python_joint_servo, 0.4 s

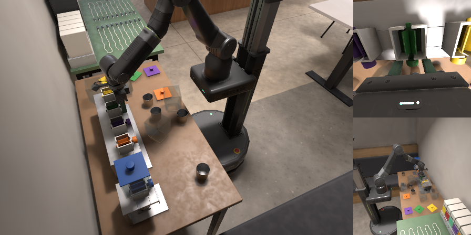R joints -15 48 75 1 57 13, 618 89 159, 0 2 -100, 2 -100 -2, 46. Torso joints 475. Base. Camera 652 853 912, -24 -61 -76, -92 39 -1
arm.servo_j([-0.266, 0.831, 1.312, 0.022, 0.993, 0.232])
arm.gripper.move(0.046)
torso.move(0.475)
base.move(0.000, 0.000, 0.000)

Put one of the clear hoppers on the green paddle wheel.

arm.servo_j([-0.264, 0.799, 1.303, 0.021, 1.035, 0.242])
